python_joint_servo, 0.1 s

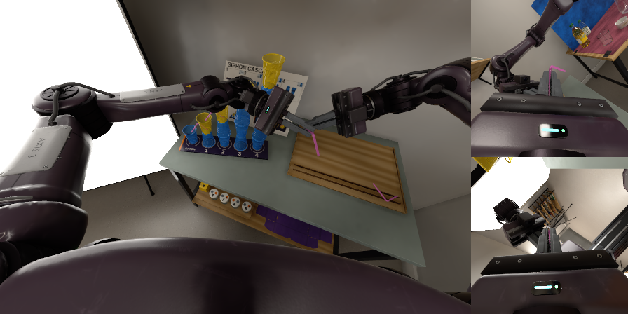R joints 86 70 -78 101 -59 62 -10, 449 -162 1119, -19 91 -37, -53 -41 -75, 3. L joints 88 28 -96 93 -4 57 -154, 405 -144 1145, -54 -84 -7, -47 37 -80, 3. Torso joints 719. Base. Camera 127 5 1418, 56 5 -83, 9 -100 0
right.servo_j([1.498, 1.228, -1.361, 1.764, -1.024, 1.079, -0.181])
right.gripper.move(0.003)
left.servo_j([1.535, 0.486, -1.668, 1.619, -0.071, 1.001, -2.681])
left.gripper.move(0.003)
torso.move(0.719)
base.move(0.000, 0.000, 0.000)

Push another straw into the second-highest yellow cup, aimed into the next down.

right.servo_j([1.498, 1.228, -1.362, 1.764, -1.025, 1.079, -0.181])
right.gripper.move(0.020)
left.gripper.move(0.000)
